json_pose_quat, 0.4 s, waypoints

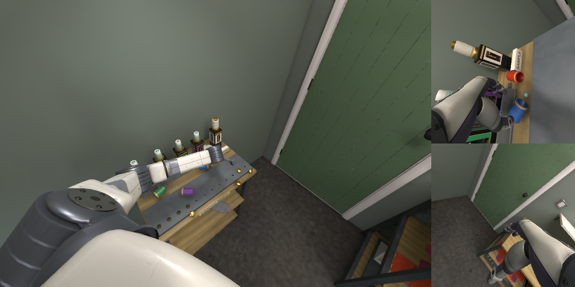R 428 -456 391, 0 0 -100, 100 0 0, 96, tips 15 -12 123, 21 106 124, 4 106 125, -13 107 122, -28 104 102. L 579 385 84, -12 38 -92, -92 -39 -4, 51, tips 15 -14 124, 24 -80 125, 6 -80 125, -10 -40 66, -21 -39 60. Base. Head 32 44. Camera 120 43 765, 61 38 -69, 53 -85 0
{"right": {"position": [0.428, -0.456, 0.391], "rotation": [0.000, -0.707, -0.707, 0.001], "gripper": 0.096, "thumb": [0.015, -0.012, 0.123], "index": [0.021, 0.106, 0.124], "middle": [0.004, 0.106, 0.125], "ring": [-0.013, 0.107, 0.122], "little": [-0.028, 0.104, 0.102]}, "left": {"position": [0.579, 0.385, 0.084], "rotation": [0.128, -0.818, 0.539, 0.156], "gripper": 0.051, "thumb": [0.015, -0.014, 0.124], "index": [0.024, -0.080, 0.125], "middle": [0.006, -0.080, 0.125], "ring": [-0.010, -0.040, 0.066], "little": [-0.021, -0.039, 0.060]}, "base": [0.000, 0.000, 0.000], "head": [0.559, 0.768]}

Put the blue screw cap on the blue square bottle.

{"right": {"position": [0.427, -0.456, 0.392], "rotation": [0.000, -0.707, -0.707, 0.000]}, "left": {"position": [0.576, 0.397, 0.026], "rotation": [0.134, -0.825, 0.524, 0.164], "middle": [0.006, -0.080, 0.126]}}
